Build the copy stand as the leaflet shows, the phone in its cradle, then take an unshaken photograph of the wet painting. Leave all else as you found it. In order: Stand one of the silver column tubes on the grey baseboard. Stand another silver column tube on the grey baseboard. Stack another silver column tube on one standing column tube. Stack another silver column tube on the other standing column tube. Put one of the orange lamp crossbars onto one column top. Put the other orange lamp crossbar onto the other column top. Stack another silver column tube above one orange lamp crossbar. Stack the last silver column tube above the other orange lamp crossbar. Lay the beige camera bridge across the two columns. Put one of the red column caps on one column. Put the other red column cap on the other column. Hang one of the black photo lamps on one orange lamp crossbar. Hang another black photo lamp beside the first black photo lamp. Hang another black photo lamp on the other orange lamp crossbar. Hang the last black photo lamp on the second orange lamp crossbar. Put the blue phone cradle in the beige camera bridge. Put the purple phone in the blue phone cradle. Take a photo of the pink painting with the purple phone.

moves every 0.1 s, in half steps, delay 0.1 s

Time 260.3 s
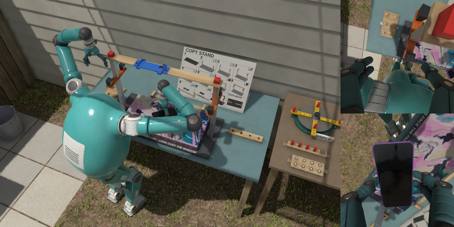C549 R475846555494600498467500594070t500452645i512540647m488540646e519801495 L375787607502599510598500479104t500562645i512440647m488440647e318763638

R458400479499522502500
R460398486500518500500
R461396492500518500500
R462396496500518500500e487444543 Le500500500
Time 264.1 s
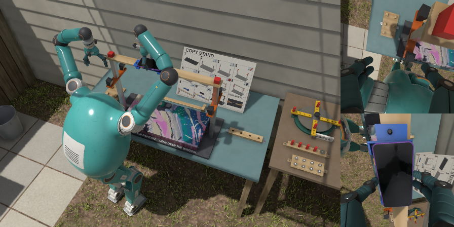C549 R460776593512599512539485591070t500452645i512540647m488540646e489747528 L375787607502599510598500479104t500562645i512440647m488440647e318763638

R502504497504500508500
R502504497504500508500
R499502494
R498500493
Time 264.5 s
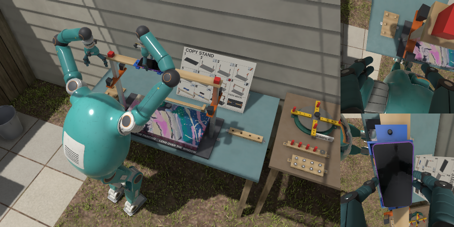C549 R460777593507599514540484590070t500452645i512540647m488540646e492748526 L375787607502599510598500479104t500562645i512440647m488440647e318763638

R498500493499500502500
R497500495496500502500
R500502497489500504500
R502504501485500506500
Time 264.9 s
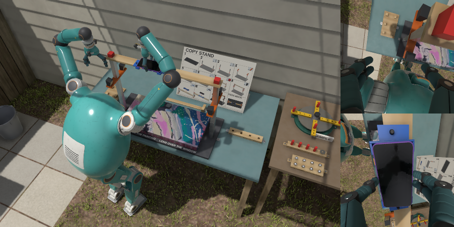C549 R459777592505599513540486591070t500452645i512540647m488540646e492749525 L375787607502599510598500479104t500562645i512440647m488440647e318763638

R503506505485500506500
R503508505488500506500
R502506504492500504500
R503502502
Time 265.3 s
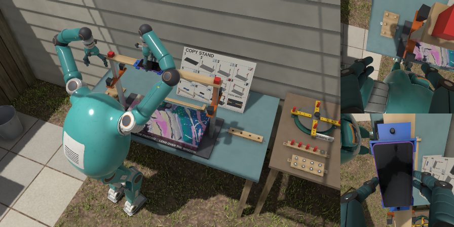C549 R460779592501600503540497592070t500453645i512540647m488540646e492750529 L375787607502599510598500479104t500562645i512440647m488440647e318763638

R502500501
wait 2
R500500500t500512500i500490499m500490499
Rt500501500i500499500m500500501
Rt500499500i500502500m500502500
